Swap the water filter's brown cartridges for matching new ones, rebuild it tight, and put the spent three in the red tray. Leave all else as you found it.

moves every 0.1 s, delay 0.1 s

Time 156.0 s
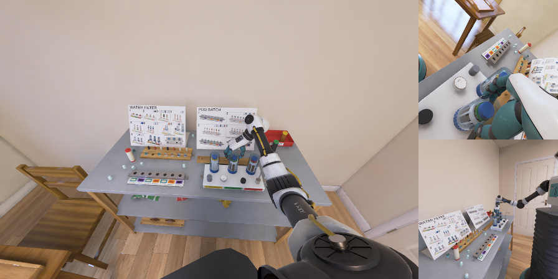C540 R537643384500600500404501472049t516515624i525578625m507580626r490542556l478540552e559605316 E478540

hold
R499495500501498500500
hold
hold
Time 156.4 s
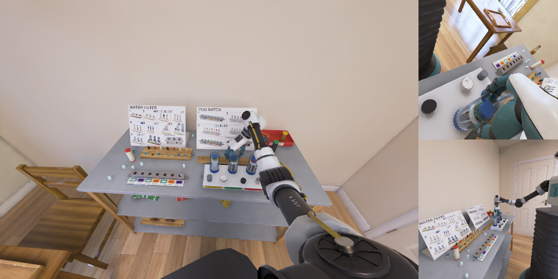C540 R537643384500600501407500463049t516515624i525578625m507580626r490542556l478541551e557603317 E478540

R498496500t500529493i497485498m500484496
R499497500500501500500t500511499i499494500m500494499
Rt500499500i500501500m500501500
R499498500500505500500t500497500i500503500m500503500
R499499500500522500500t500496500i500505500m500504500
R499499499500542500500t499493500i499506500m500506500r500498503l501498502
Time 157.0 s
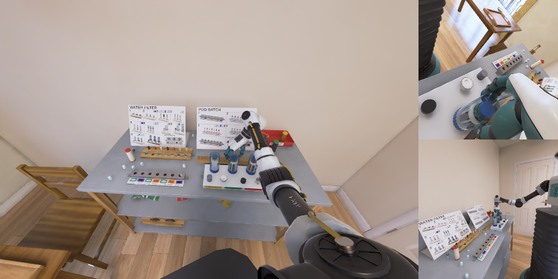C540 R537643384500600501405501468055t516512625i526581626m507582626r490542556l478541551e560605315 E478540

R501498497500554500500t499495500i498504500m500502500r500498506l501498505
R500497496500558500500t499498500i498501500r500499505l501498505
R499498497500557501500t500501500i499499500r500500503
R497499498501556501500t500502500m500499500r500500502l500500502
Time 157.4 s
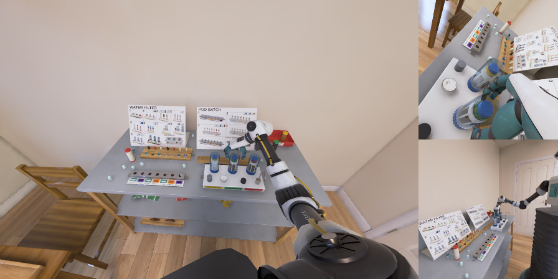C540 R537643384501600500407501538063t515507625i524585626m507585626r490540561l479539556e573615300 E478540

R497499500501557500500r500500502l500500502
R498499500500557500500r500500502
R499499500500557500500r500500502l500500502
R499499499500557499500r500500502
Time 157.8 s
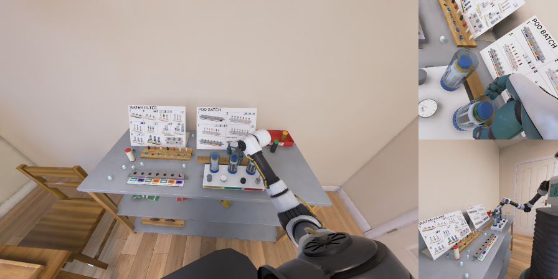C540 R537643384500600500460500591061t515509625i524585626m507585626r490540564l479539558e565625290 E478540

R499499499500557499500r500500502
R499499499499557499500
R499499499499558499500
R499499499499557499500
